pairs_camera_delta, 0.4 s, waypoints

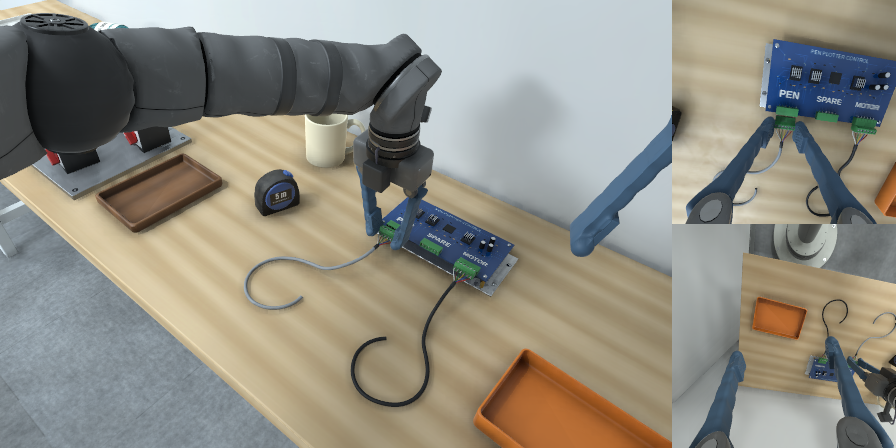R 256 26 345, -4 74 67, -94 -25 23, 124. L 78 11 713, 3 70 71, 77 44 -47, 29. Camera 1325, 4 -74 -67

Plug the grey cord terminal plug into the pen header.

R: position x=+0 y=+0 z=+0 | L: position x=+4 y=-4 z=+2 rotation rx=+0.0 ry=+0.0 rz=+0.2 grip=-28
